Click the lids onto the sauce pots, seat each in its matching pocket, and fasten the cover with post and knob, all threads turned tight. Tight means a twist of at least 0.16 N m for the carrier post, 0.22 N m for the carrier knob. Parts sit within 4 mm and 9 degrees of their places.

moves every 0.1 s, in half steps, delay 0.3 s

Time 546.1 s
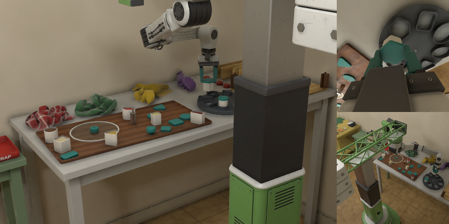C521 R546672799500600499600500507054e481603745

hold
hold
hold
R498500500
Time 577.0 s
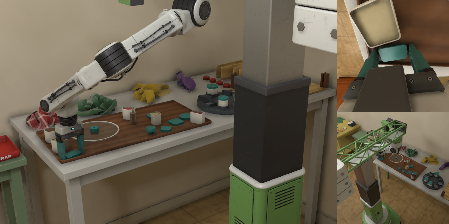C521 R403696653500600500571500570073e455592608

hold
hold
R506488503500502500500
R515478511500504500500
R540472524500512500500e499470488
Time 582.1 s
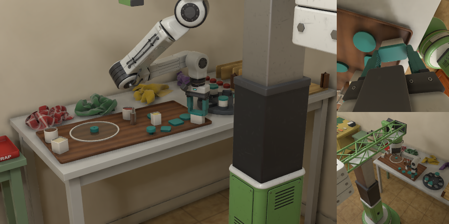C521 R527686728500600500584500445063e454628689

hold
R500496500
R500498500
hold
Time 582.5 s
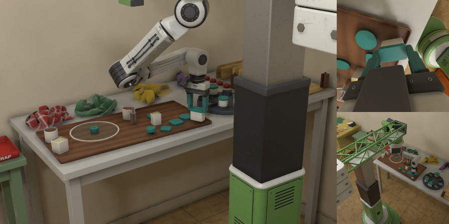C521 R527682728500600500584500445063e454627689

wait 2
R501490508500498500500
R504478522500496500500
R510472549500490500500
R517474577500486500500e523492572
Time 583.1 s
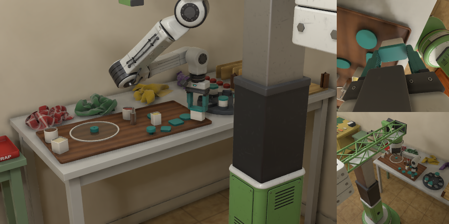C521 R527681728500600500584500446063e454627690

R521476599500482500500e528484590
R524480610500482500500e529474596
R524484614502480500500e533470593
R525486616502480500500e538474585
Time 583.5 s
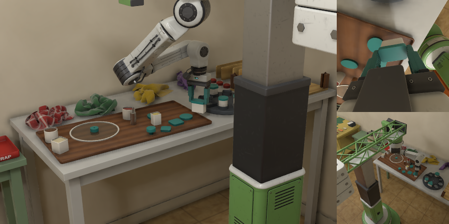C521 R530676741500600500588500452063e457627698

R524488614502480500500e545480574
R522492614502480500500e548480570
R522500608502480500500e550480564
R519506597502482500500
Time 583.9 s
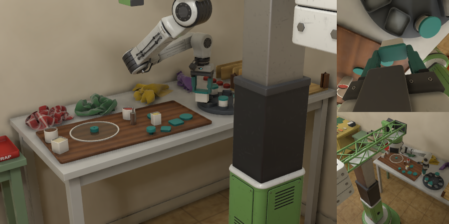C521 R535673764500600499594500465063e465622718

R512512567502488500500
R505516538502494500500
R501512516
hold
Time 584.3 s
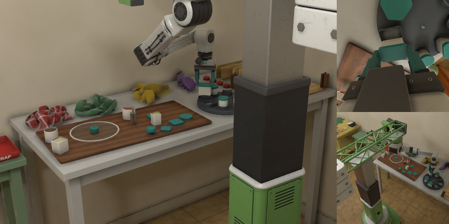C521 R539673786500600499598500478063e475618731

R498500500
hold
hold
hold
R500508498
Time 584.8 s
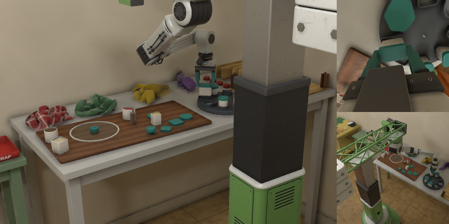C521 R540675789500600500598500480063e478617733

R500516498
R500522500
R500524500
R500522500
R500518500
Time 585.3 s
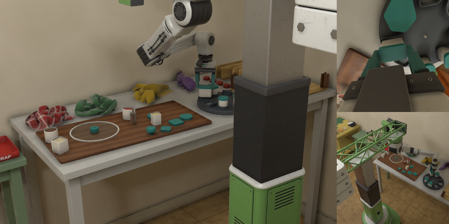C521 R540677789500600500598500480063e478618733

hold
hold
R500502500500500500510
R500502500500500500509
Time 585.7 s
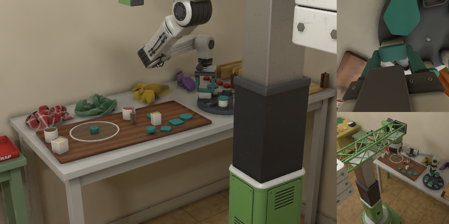C521 R540682789500600500598500480063e479620732

hold
hold
hold
hold
hold
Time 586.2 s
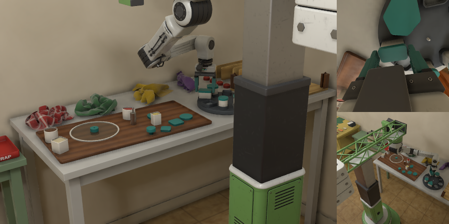C521 R540682789500600500598500480072e479620732

hold
R500488498
R497476492500502500500
R486470475500510500500
R472472454500518500500e455494474
R460488431500524500500e442500455
R452506416498530500495
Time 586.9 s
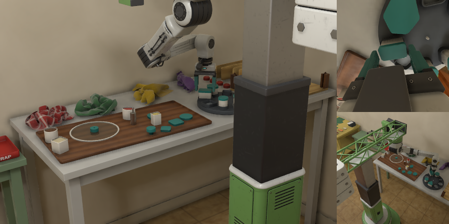C521 R540681789500600500598500480072e479620732

R448516410498532500500
R446518411500532500500
R448520410500532500500
R448520410498534500500e441486427
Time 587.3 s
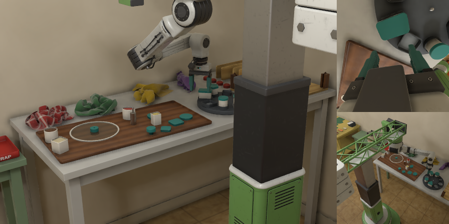C521 R532677775500600500593500463072e467620723

R448522412498534500500e441478429
R446522412498532500500e445474425
R448524412498532500500e449472422
R450526412500532500500e453466426
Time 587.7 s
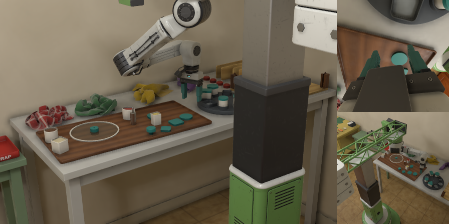C521 R521681756500600501582500442067e455620706

R455530422500528500500
R460530433498524500500
R474526456498516500500
R486520477500508500500
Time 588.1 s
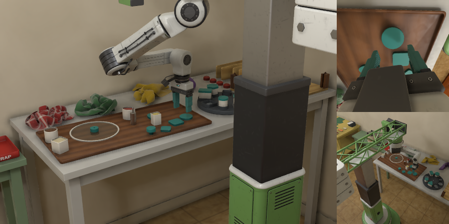C521 R510687738500600500566500425067e443614690

R495512492
R498504498
R500500500
hold
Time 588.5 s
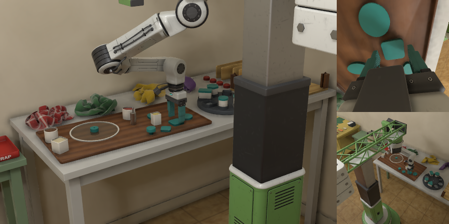C521 R504692728500600500556500417067e439610681

hold
R500506500
R500514500
R500516500
R500514500500500500476
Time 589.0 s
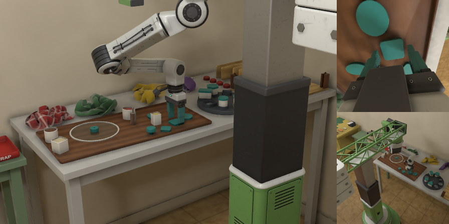C521 R503693728500600500556500417067e439610681

R502510500
hold
hold
R500500500
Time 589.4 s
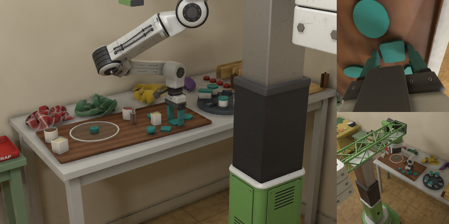C521 R503696728500600500556500417067e440611681

hold
hold
hold
hold
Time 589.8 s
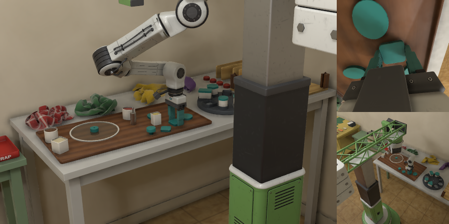C521 R504697728500600500556500417054e440612681

Re507512487
Re519534462
Re529550445
Re537556440
Re543556444
Re547554446
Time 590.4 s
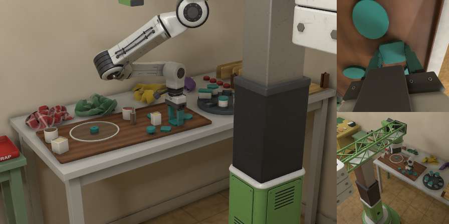C521 R503697728500600500556500417054e442615677

Re542542458
hold
R500500500
hold
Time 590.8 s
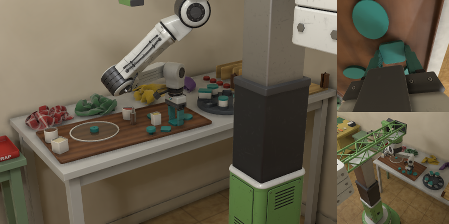C521 R504697728500600500556500417054e450626665

hold
R500486500
R498470498
R494442497e490488499
R485422491e485482493
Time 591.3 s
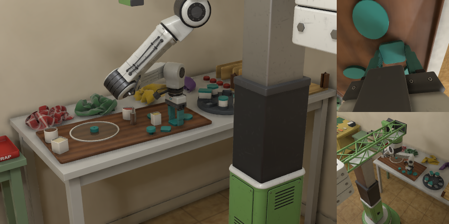C521 R504697728500600500556500417054e453628662

R466418479498498500500e476470476
R443430467498496500500
R422458457500494500500
R409484448500492500500
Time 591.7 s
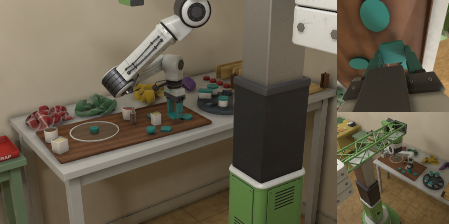C521 R502686727500600500556500417054e450626662

R402498443500492500500
R398500443500492500500e503442401
R399500445500492500500
R401498445500492500500
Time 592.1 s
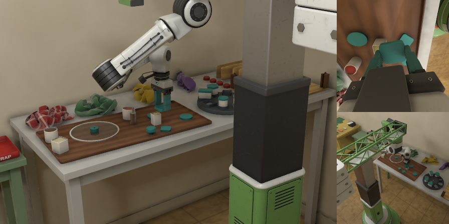C521 R487676719500600500559500419054e444615647

R403498445500492502500
R401498445500492502500
R401500445500492500500
R401500445500492500500
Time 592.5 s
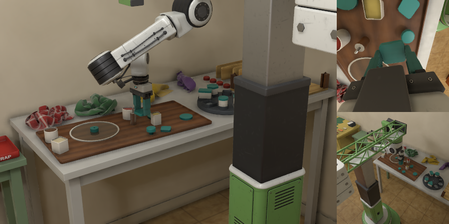C521 R466676707500600500564500423054e446603628

R401500445500492500500
R401498445500492502500
R401498445500492502500
R403498445500492500500
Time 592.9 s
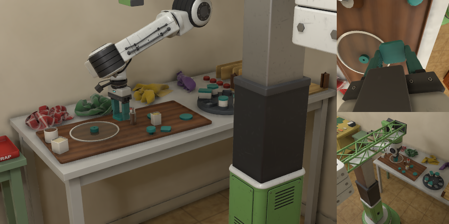C521 R445676695500600500568500427054e449593616

R401500445500492500500
R401500445500492502500
R401504445498492502500
R403506445498492500500
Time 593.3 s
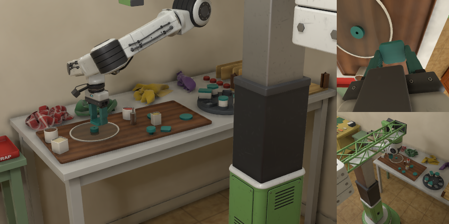C521 R424676683500600500572500431054e452589610

R409510448500494500500
R422514455500494502500
R445518469
R470518485
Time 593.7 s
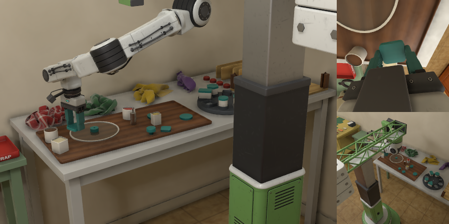C521 R403676672500600500576500435054e451589611

R488512495
R498504498500498500500
hold
hold
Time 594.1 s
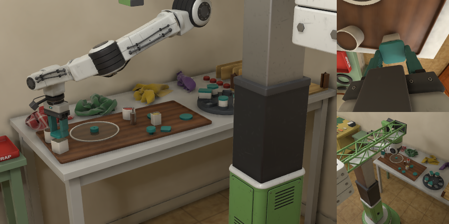C521 R390680664500600500578500437054e449592615

R500500502
R500506502e498498502
R500514502e497502506
R500520500500502500500
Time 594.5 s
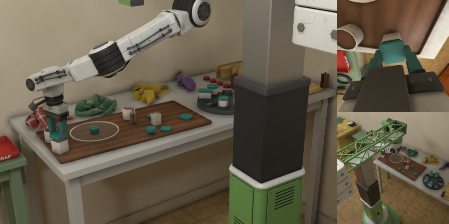C521 R390680664500600500579500438054e449592615

R500522500
R502522500
R500522500
R500522500
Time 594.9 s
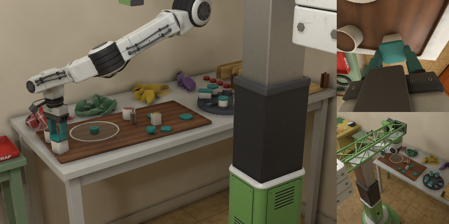C521 R390683664500600500578500438054e449593616

R500528500
R500530500
R502530500
R502526500
